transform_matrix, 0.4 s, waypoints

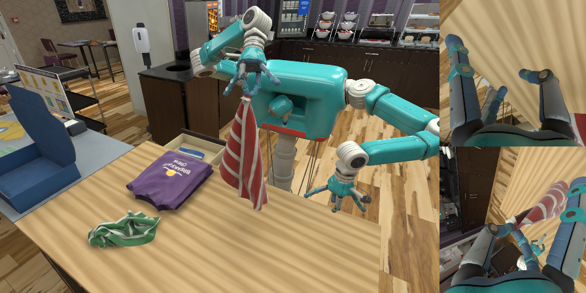R 523 -12 1351, 61 19 -77, -77 38 -51, 1, tips 0 -5 122, 96 0 108, 0 9 122, -96 0 109. L 422 293 959, 0 0 -100, 98 19 0, 33, tips 0 23 123, 91 0 113, 0 -23 123, -96 0 108. Base. Camera 1112 249 1590, -71 -44 -55, -51 86 -2
right matrix: -0.194 -0.768 0.610 0.523 -0.904 0.381 0.192 -0.012 -0.380 -0.514 -0.769 1.351; gripper: 0.001; thumb: 0.000 -0.005 0.122; index: 0.096 0.000 0.108; middle: 0.000 0.009 0.122; ring: -0.096 0.000 0.109
left matrix: -0.192 0.981 -0.003 0.422 0.981 0.192 -0.004 0.293 -0.004 -0.003 -1.000 0.959; gripper: 0.033; thumb: 0.000 0.023 0.123; index: 0.091 0.000 0.113; middle: 0.000 -0.023 0.123; ring: -0.096 0.000 0.108
base: 0.000 0.000 0.000

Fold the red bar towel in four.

right matrix: -0.203 -0.761 0.617 0.523 -0.902 0.390 0.184 -0.012 -0.381 -0.519 -0.765 1.351; gripper: 0.000; thumb: 0.000 0.000 0.119; index: 0.097 0.000 0.108; middle: 0.000 0.000 0.118; ring: -0.097 0.000 0.109
left matrix: -0.185 0.983 -0.001 0.422 0.983 0.185 -0.004 0.293 -0.003 -0.002 -1.000 0.959; gripper: 0.032; thumb: 0.000 0.024 0.123; index: 0.095 0.000 0.110
